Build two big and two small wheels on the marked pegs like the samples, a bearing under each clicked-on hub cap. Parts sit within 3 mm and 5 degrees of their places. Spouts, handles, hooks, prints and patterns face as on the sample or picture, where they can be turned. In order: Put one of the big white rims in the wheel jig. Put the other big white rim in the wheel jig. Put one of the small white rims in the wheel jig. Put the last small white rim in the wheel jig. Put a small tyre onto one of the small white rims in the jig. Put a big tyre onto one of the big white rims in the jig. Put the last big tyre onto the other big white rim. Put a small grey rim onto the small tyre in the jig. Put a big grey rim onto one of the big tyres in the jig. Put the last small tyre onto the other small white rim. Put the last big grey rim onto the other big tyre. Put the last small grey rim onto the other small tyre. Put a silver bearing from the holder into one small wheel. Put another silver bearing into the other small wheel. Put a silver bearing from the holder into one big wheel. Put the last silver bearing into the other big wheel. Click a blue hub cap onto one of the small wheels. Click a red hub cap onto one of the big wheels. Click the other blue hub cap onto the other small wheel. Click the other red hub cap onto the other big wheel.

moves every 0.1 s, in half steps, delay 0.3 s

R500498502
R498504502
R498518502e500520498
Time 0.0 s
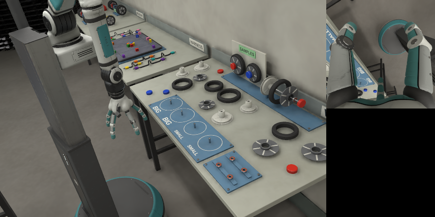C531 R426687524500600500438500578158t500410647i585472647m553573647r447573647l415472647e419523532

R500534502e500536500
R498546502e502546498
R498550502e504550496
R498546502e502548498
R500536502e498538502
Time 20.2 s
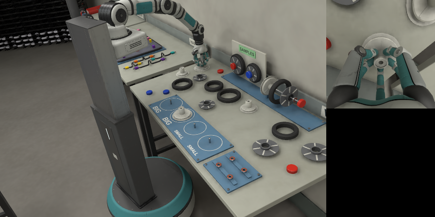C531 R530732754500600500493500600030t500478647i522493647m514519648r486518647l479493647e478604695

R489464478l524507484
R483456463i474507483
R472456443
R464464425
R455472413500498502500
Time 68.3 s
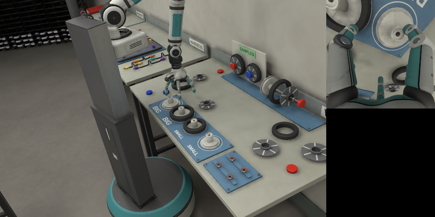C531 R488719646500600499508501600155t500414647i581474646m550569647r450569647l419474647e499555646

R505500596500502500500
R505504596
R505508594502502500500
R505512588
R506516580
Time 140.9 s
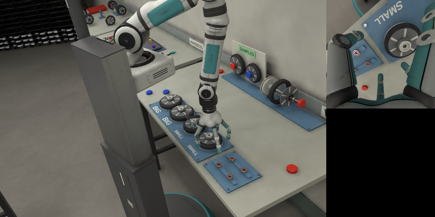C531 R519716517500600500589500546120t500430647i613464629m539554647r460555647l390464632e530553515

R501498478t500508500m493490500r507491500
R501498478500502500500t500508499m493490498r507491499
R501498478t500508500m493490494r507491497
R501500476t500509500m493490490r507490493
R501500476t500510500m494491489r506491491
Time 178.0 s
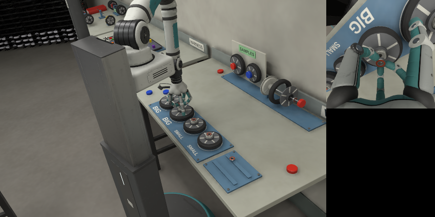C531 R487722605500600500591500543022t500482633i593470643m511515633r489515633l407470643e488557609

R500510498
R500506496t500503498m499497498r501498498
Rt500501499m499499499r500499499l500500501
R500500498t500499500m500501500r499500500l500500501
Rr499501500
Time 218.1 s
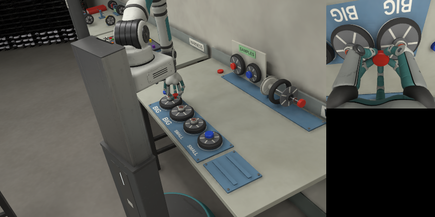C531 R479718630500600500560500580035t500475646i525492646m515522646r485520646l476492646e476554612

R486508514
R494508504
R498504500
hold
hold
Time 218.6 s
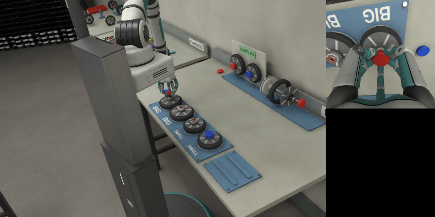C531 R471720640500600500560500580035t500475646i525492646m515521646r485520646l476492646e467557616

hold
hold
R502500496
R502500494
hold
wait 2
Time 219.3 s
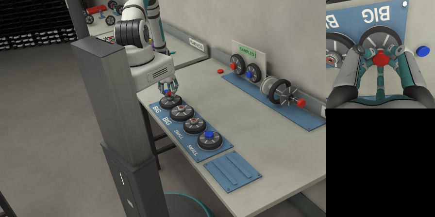C531 R471720640500600500560500580035t500475646i525492646m515521646r485520646l476492646e467558616

R500506498
R500514496
R500516496
R500514498
R500514498
R500516498
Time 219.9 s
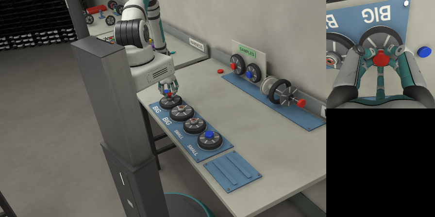C531 R471722640500600500560500580035t500475646i525492646m515521646r485520646l476492646e467560617

R500518496m482467475r520471477l536506476
R500524496t500527484i466511476m478470475r522471475l535511475
R500526496
R500528496
hold
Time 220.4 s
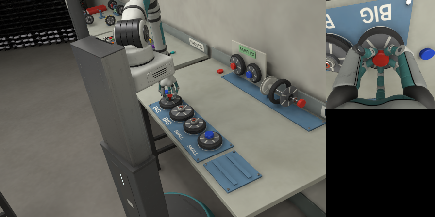C531 R471725640500600500560500580035t500475646i525492646m515521646r485520646l476492646e468563618

hold
R500512496t500514493i482506491m488483490r512484490l520506490
R500498496t500499500i499500500m500499500r500499500l501500500
R500496496i501500500m501500500r499500500l500499500
hold
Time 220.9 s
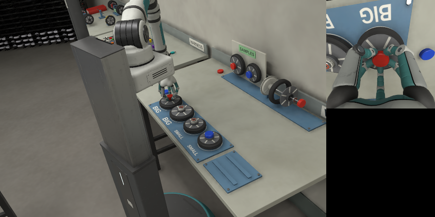C531 R471725640500600500560499580035t500475646i524492645m514521646r485520645l476493646e468563618

Rt500500499i500500499m500500499r500500499l500500499
Ri500500499m500500499
R500496496t500496500i504499500m502503500r498504500l496499500
R500492498t500490500i509497500m505507500r494508500l491497500
R500482498t500488501i512497501m507509500r493510501l489496500
R500470500t500498501i503500501m502502501r499502501l497499501
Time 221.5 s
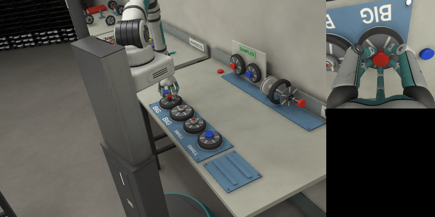C531 R471725640500600500560500580040t500472646i527491645m517524646r483522646l473492646e468563618

R498456512t500501501i500500501m500500501r500500501l500499501
R495446528m499498500l502500500
R488452554i499500500
R484468579
R483484593
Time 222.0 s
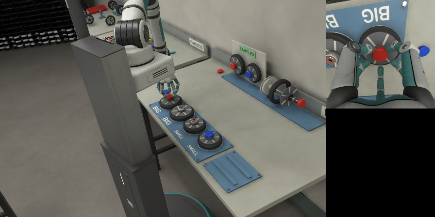C531 R471719641500600500560500580056t500464647i535489646m521530647r479529647l465489647e467557616

R483498597
R483512595
R483526587
R486544566
R491560544
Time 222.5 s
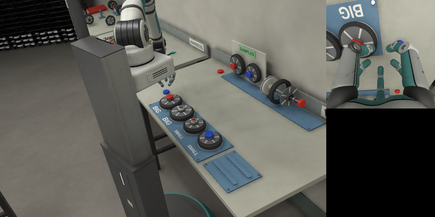C531 R467712663500600500560500580055t500465647i534489647m521528646r479529647l467489646e462558617

R495560522
R498550508
R500532500
R500520498
R500510498
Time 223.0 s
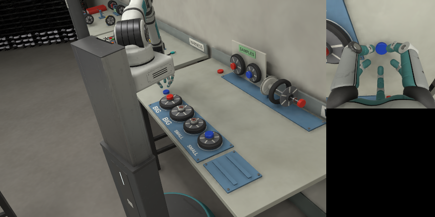C531 R464725680500600499560500580055t500465647i534489647m521529646r479529647l467489646e460577622

hold
hold
hold
R500508496
R500516496
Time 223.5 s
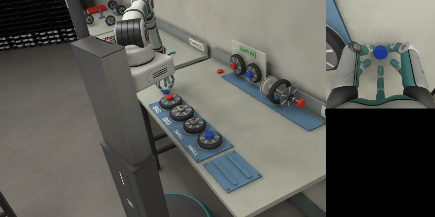C531 R464730680500600500560500580055t500465647i534489647m521529646r479529647l467489646e460583623

R500522498
R500522500t500503499i499501500m499499500r502498499l501500500
R500518496t500506499i495502500m497496500r504495499l504502500
R500510498t500509500i492503500m495493500r505493500l508503500
R500506496t500511500i490503500m494491500r506491500l510503500
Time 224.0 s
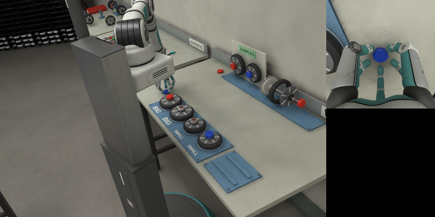C531 R464735680500600500560500580055t500465647i534489647m521529646r479529647l467489646e460586623

Rt500509500i489504500m494491500r506492500l511503500
Rt500506497i490503496m494492496r506492496l509503496
Rt500516490i477507486m486480486r515481486l521507487
Rt500525483i466511474m479471474r522471474l532511476
R500496498t500525484m479471475
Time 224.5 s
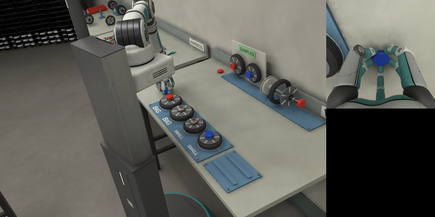C531 R464737680500600500560500580039t500474648i526491648m516523648r484522648l475492647e460589624

R500486498m479472476r521473477l530510479
R500476496t500524486i467509477r522474478l529510480
R504460486
R507446474m479472477
R515442452
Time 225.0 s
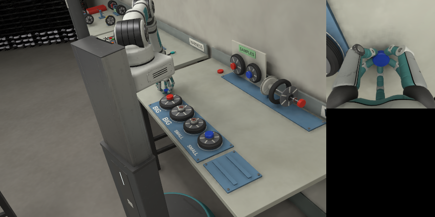C531 R464736680500600500560500580035t500475645i525493646m516521646r484520646l477492645e460588624

R522446431
R527456417r523475477l529511480
R531466409
R531476407
R531484407
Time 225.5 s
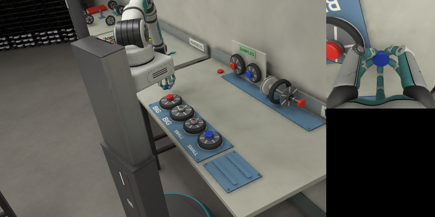C531 R468722668500600501560499580035t500475645i525493646m516521646r484520646l477492645e462571621

R531490405
R533492405
R533494403
R531496403i466508477m478473476r523475477l529510480
R531498405
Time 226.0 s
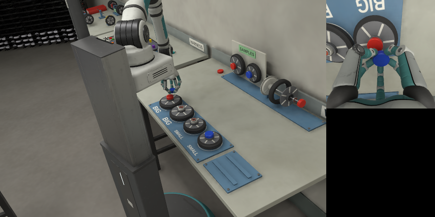C531 R477718642500600500560500580035t500475645i525492646m516521646r485520646l477493645e470557615

R531498405
R533498405
R533498405
R533500405
R531500405
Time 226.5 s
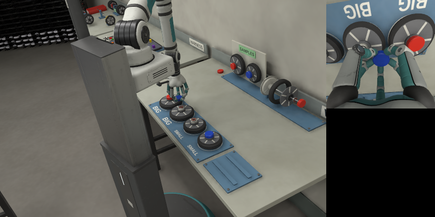C531 R486717616500600500560500580036t500475645i525492646m516521646r485521646l477493645e482553610

R531500405
R531500405
R529500409
R525502417t500523486m477473476r523475477l529509480
R522504433
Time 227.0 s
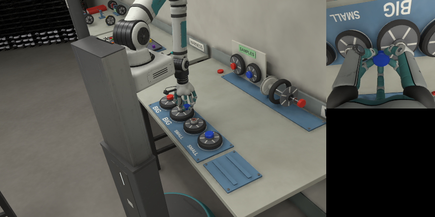C531 R495717590500600500560500580036t500475645i525492646m516521646r485521646l477493645e500553600

R516504449
R509506468
R504510484
R502508494
hold
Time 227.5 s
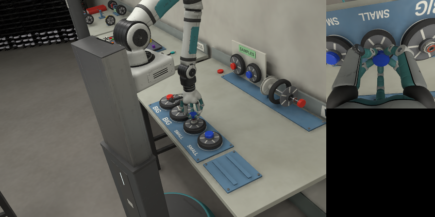C531 R502718572500600500560500580036t500475645i525492646m516521646r485520646l477492645e517556584

R500500498
hold
Ri466509476r524475477l528509481
hold
R498500498
R498508498
R498518498
R498520498
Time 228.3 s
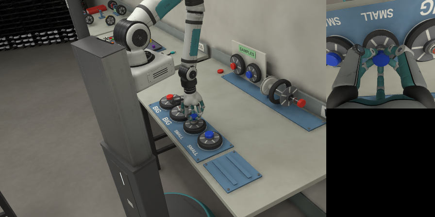C531 R502720571500600500560500580036t500475645i525492646m516521646r485521646l477492645e520558583

R500516498
R500514496
R500516498
R500518498
R500524498t500524486i467511478m479472478r520473478l530510479
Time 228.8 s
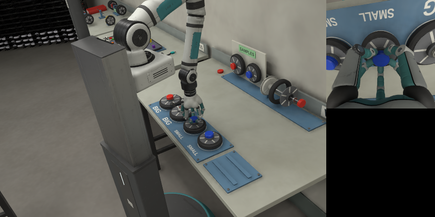C531 R502724571500600500560500580036t500475645i525492646m516521646r485521646l477492645e521563584

R500526498
R500528498
hold
hold
R500512498t500512494i482505492m488484491r512485491l517505491
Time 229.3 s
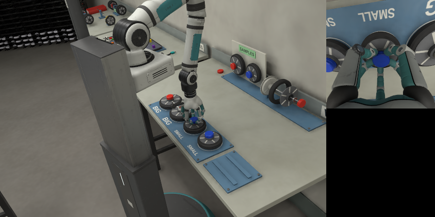C531 R502726571500600500560500580036t500475645i525492644m516521645r484520645l477493644e522564584

R500498498t500499500i499500500m500499500r500499500l501500500
R500498498i499500500m500501500r499500500l499500500
Ri499500499
Rt500500499i499501499r500500499l500501500
R500498498i500500499m500500499r500501500l499500500
R500496498t500496500i503499499m502503500r497504500l495499500
